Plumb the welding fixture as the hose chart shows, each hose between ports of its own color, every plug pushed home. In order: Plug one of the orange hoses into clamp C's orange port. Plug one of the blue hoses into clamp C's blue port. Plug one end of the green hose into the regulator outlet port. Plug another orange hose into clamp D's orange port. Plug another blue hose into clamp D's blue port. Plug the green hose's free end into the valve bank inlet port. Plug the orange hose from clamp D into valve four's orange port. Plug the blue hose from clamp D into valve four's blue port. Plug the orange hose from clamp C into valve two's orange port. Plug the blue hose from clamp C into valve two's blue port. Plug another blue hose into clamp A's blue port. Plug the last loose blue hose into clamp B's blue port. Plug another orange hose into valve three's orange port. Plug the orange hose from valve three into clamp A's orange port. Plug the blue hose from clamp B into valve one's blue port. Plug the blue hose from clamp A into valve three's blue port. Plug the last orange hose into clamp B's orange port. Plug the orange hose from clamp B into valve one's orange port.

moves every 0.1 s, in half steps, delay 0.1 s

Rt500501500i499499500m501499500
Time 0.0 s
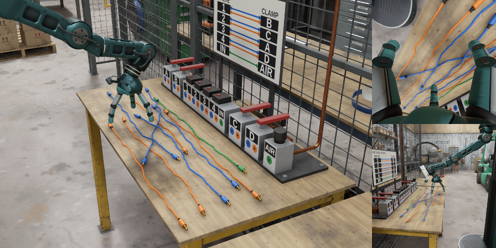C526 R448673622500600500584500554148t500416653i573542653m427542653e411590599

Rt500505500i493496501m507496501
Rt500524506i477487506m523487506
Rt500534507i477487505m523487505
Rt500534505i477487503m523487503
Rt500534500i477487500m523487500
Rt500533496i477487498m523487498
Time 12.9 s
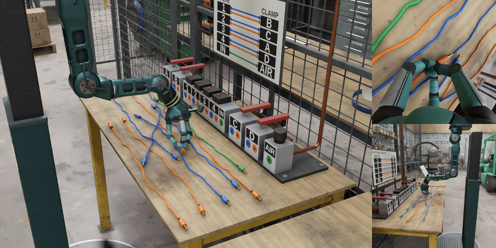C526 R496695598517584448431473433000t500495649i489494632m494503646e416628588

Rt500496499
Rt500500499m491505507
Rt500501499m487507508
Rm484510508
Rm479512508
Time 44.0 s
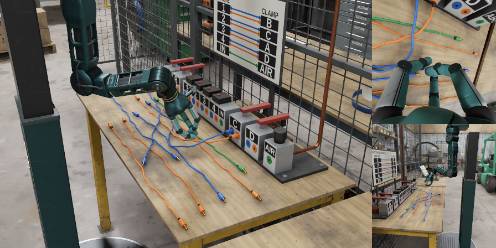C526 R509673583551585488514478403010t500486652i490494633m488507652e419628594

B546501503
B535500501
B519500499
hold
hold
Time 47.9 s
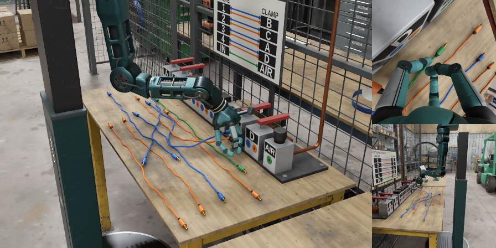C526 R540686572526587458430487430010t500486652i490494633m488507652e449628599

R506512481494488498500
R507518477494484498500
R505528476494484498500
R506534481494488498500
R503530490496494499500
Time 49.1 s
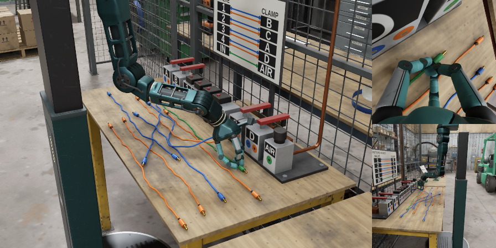C526 R543694565534583457440484421008t500487653i490494633m490506652e452627598

Rm518490487
Rt500524484
Rm517490488
Rt500521486
Rt500521487
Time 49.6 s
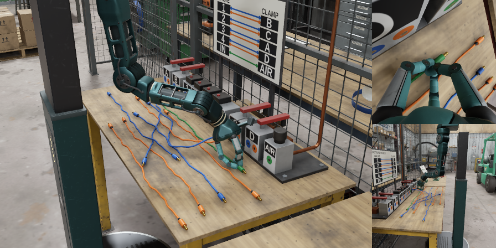C526 R543694565534583457440484421004t500492651i490494633m490506651e452628598

hold
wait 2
R499490498499494502500
R501476496499486504500
R504468493496478505500
R505472491496472505500
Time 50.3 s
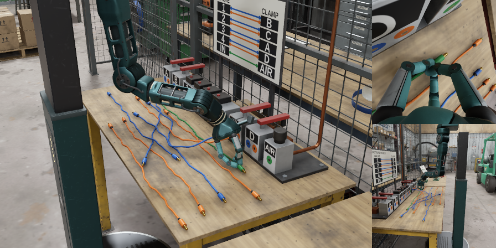C526 R543692565535584458445483419004t500492651i490494633m490506651e452628597

R504476487496468505500
R506478487494464507500
R506482487494464507500
R506484487494464507500
R504484487494464507500
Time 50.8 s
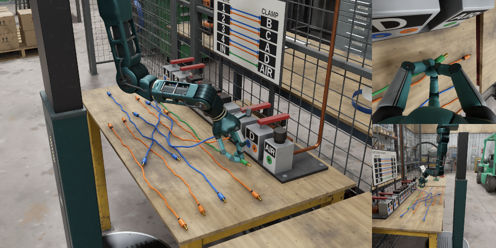C526 R544686562543584466473476407004t500493651i490494633m490506651e456627594

R506484487494464505500
R506486487493464504500
R506486487493464504500
R504488485493464504500
R504488485493464502500
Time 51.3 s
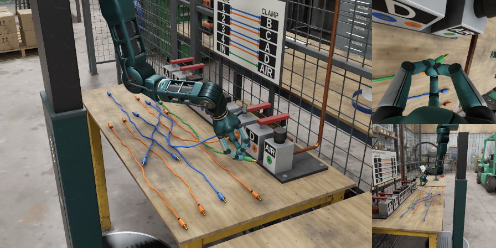C526 R546682559549584477506470405004t500493651i490494633m490506651e462625589

R504490487493464502500
R506490487493464502500
R506492485493462502500
R506494485491462502500
R504498487492464500500
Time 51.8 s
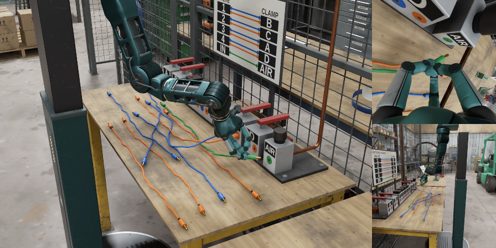C526 R547679555554583489539464415004t500493651i490494633m490506651e468622584

R506502487492464500500
R506506485492464500500
R506508487492464500500
R507510490492468498500
R507512490494472498500
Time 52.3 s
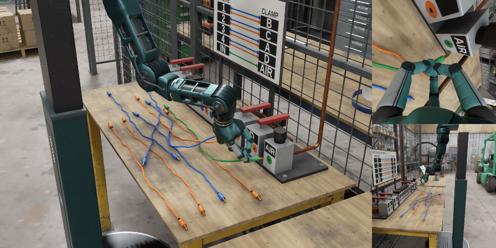C526 R549680552556583502564458436004t500493651i490494633m489506651e474619578

R509512492494476498500
R511512497494482498500
R510510503498490499500
R508506502498496499500
R504504501
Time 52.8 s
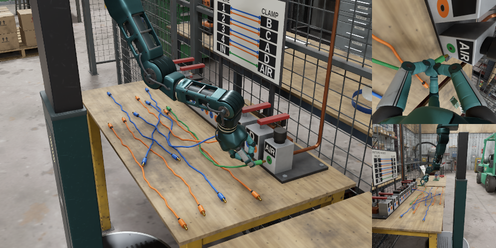C526 R551683551557582510575454452004t500493651i490494633m489506651e479616575

hold
hold
hold
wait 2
R504500501499490502500
R505500504501480504500
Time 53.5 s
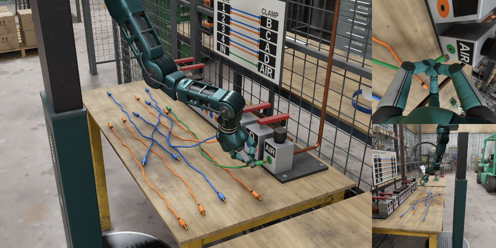C526 R552684551557582510575454453004t500493651i490494633m489506651e480615575

R509500505501482504500
R509500505499488504500
R511500505
R513500506
R511500505
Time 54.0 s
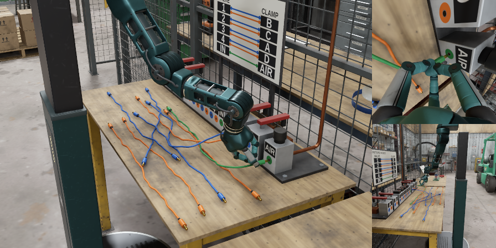C526 R554684552553583516581456462004t500493651i490494633m489506651e485612572

R509498505
R507498504
R507500504
hold
R506500502
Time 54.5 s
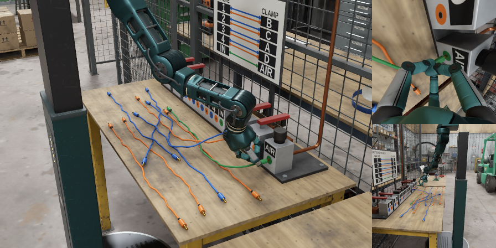C526 R556684553552584516581456462004t500493651i490494633m489506651e487610572

hold
hold
hold
R511498505
R518496509
R524494511
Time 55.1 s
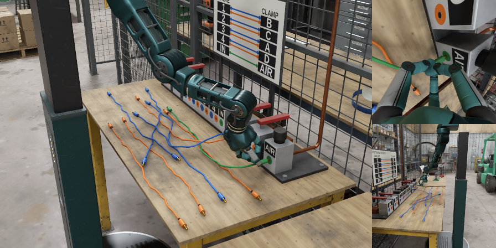C526 R557684553552584516581456462004t500493651i490494633m489506651e487610572

R526496512
R531496515
R535494516
R532494518
hold
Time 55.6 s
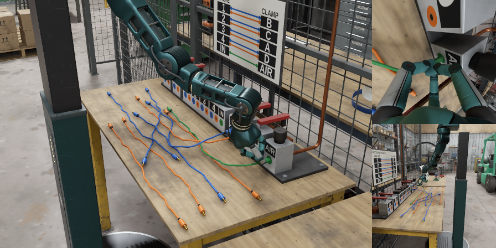C526 R560683555551585515582457461004t500494650i490494633m489506652e491607572

R518496509
R508496507
R499500502
R492500498
R492500498
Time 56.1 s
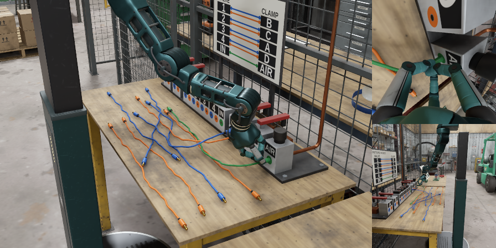C526 R559683555552584515581456462003t500495650i490494632m489506652e490609573

R494500498
hold
hold
hold
hold
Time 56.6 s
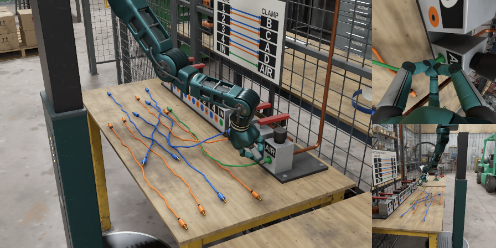C526 R559683555553583516581456462003t500495650i490494632m489506652e489609572

Rt500491503m497502500
Rm496502500
Rm495503500
Rt500493502m497502501
Rt500498501m500500501
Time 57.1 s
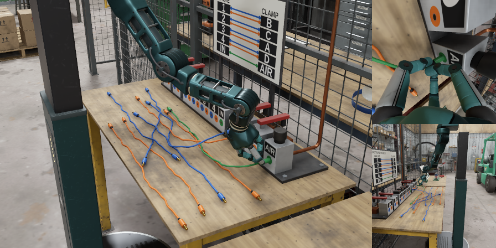C526 R558683554553583516581456462011t500487653i490494633m486508651e488609572

Rt500500499m502499501
Rt500501499
Rm502499500
hold
hold
R489486495500504500500
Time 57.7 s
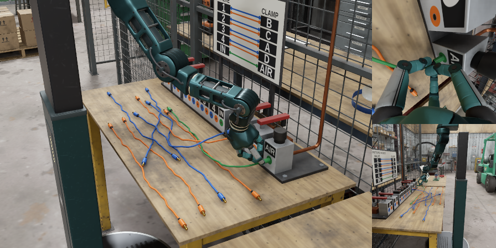C526 R558683554553584516581456462011t500486652i490494633m487507652e488609572

R480472490500510500500
R477472487502518501500
R479478488502528501500
R481486488502534501500
R482490489502536501500
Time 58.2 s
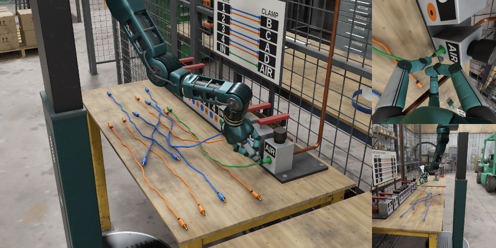C526 R554678552554584509576456451010t500486652i490494633m488507652e482614574

R484490489502536501500
R486492490502534501500
R488492490502530499500
R488492490502526499500
R490494493502520501500
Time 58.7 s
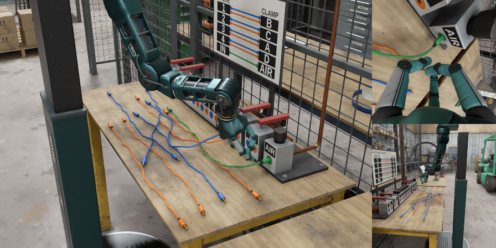C526 R550675548554584493556458429010t500485652i490494633m488507652e475619578

R493496496500512500500
R498498499500506500500
hold
hold
hold
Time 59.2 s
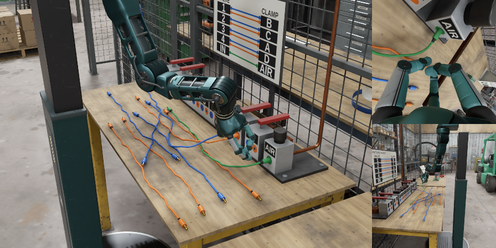C526 R548674547553584488548458423010t500485652i490494633m488507652e473620579

R500498500
R500490500e500490500
R500476500e500476500
R500468500e500466500
R498470499e500470500
R498484499e500482500
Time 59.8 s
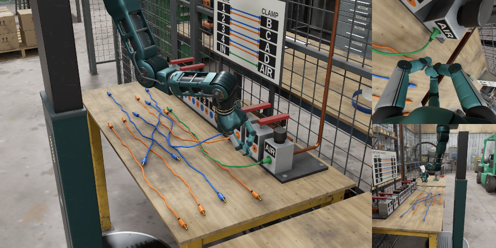C526 R549670547553584488548458423010t500485652i490494633m488507652e473615579

hold
hold
hold
hold
R501502498502506501500
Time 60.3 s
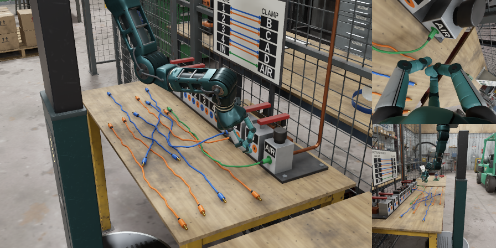C526 R548668547553584488548458423010t500485652i490494633m488507652e473613579

R499506496502514499500
R500512492502524499500
R498516491504530499500
R499516489507534498500
R500516487505536497500
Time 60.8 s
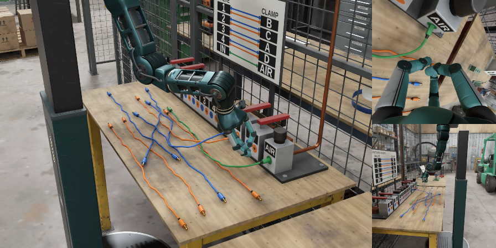C526 R548670545550584481533461414010t500485652i490494633m488507652e472614580

R500518487505536497500
R499518489505536497500
R497516489505538497500
R499516489505538497500
R499518489503536497500
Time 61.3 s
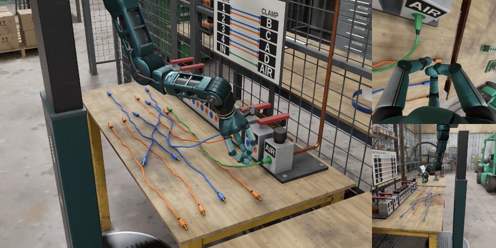C526 R548675541543584468500465406010t500485652i490494633m488507652e470615581

R497518489504536495500
R497516489504536495500
R500516487504536495500
R500518487504536495500
R498520487504536495500
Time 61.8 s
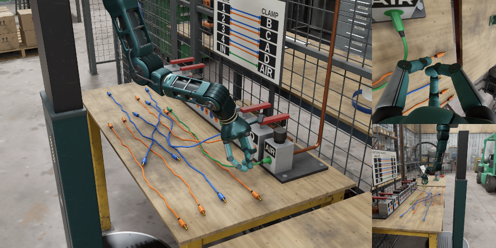C526 R547680538534584458467469411010t500485652i490494633m488507652e468616583

R500518487502534494500
R499516489501530496500
R500516492501524496500
R500514492501518496500
R500512494501510498500
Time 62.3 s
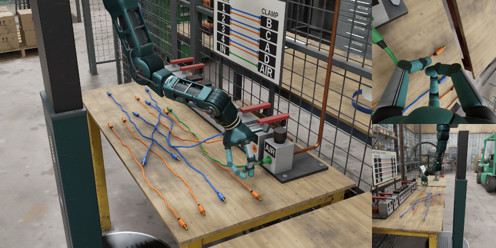C526 R547685534524584452442473423010t500485652i490494633m488507652e469616584

R501510496499504498500
hold
R500502500500500500500
hold
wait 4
R505502491
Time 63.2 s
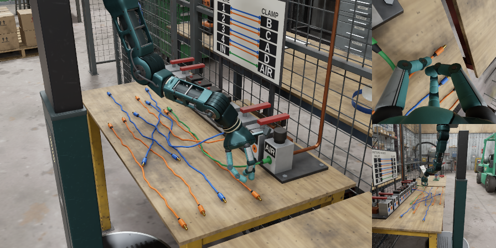C526 R547687533524584451440473425010t500485652i490494633m488507652e469616584

R507508483
R511516478
R511522476
R508528481499500502500
R505530489
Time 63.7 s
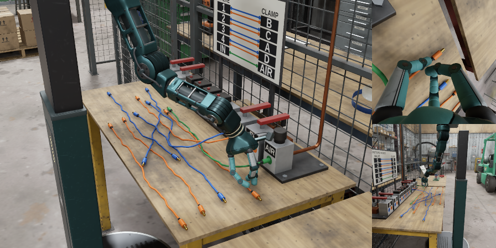C526 R549690529524584451440473425010t500485652i490494633m488507652e474613579

R503522497
R501512498
R498508501t500500501
hold
Rt500499502m499500501
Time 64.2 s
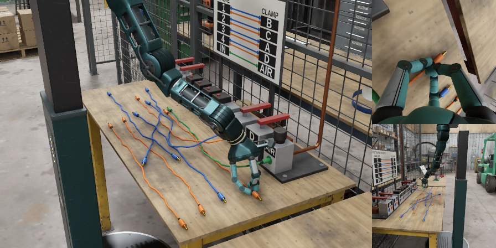C526 R550694528523584450440472425009t500487652i490494633m488507652e478610576

Rt500497502
Rt500507499m509495497
Rt500528483m519489487
Rm517490488
Rt500523485
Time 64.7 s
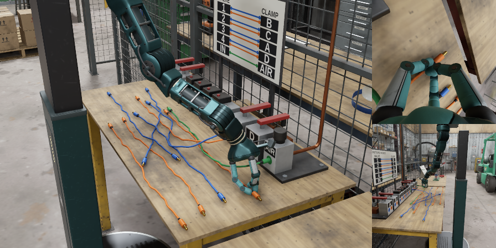C526 R550694528523584450440473425005t500491652i490494633m490506652e478610576

Rt500521486
hold
Rt500520487
hold
hold
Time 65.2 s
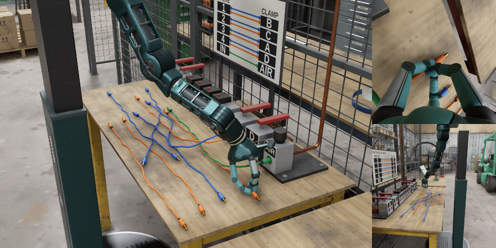C526 R550694528523584450440472425004t500493651i490494633m489506651e478610576

hold
R496488505502494501500
R495470509502486501500
R496460515500478500500
R494458521500472500500
R492460527500466500500
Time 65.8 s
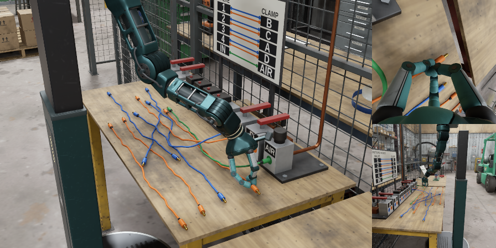C526 R549688530529584454449473418004t500493651i490494633m489506652e474613579

R492464529500462500500
R492468529500462500500
R492468527500464500500
R494472529500462500500
R494474529500462500500
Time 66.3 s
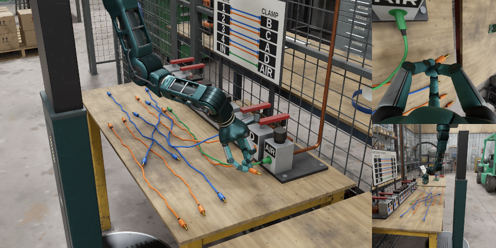C526 R547679538543584467480473406004t500493651i490494633m489506652e468616581

R493478531500462500500
R492482533499462502500
R492488533499464502500
R492492533500464500500
R492496535500462500500
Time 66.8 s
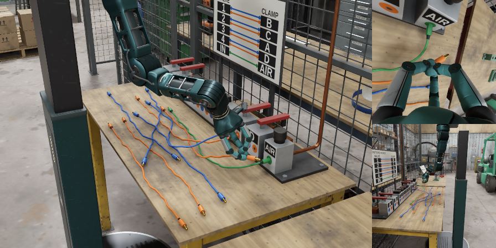C526 R546674547552584483514472405004t500493651i490494633m489507652e467616582

R492496535500462500500
R492498535500462500500
R494504536500462500500
R494510536502462501500
R494514534501462502500
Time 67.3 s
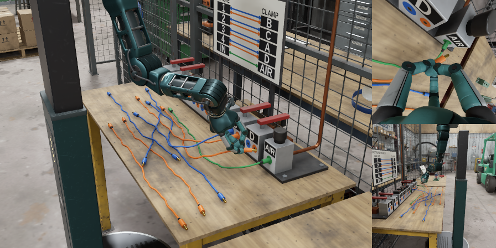C526 R543674558555583502547472416004t500494651i490494633m489507652e468616582

R495518532499462502500
R495522530500464500500
R496524528500466500500
R497522524499470502500
R499522518499476502500
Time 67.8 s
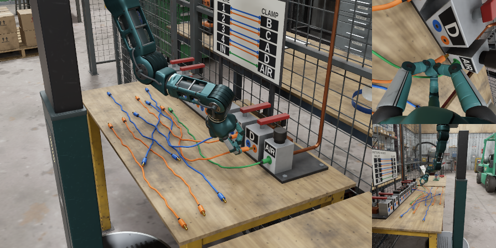C526 R542679566550584521572472436004t500494651i490494633m489507652e472614581

R504518514500482500500
R505514510500488500500
R505508506
R503504503
hold
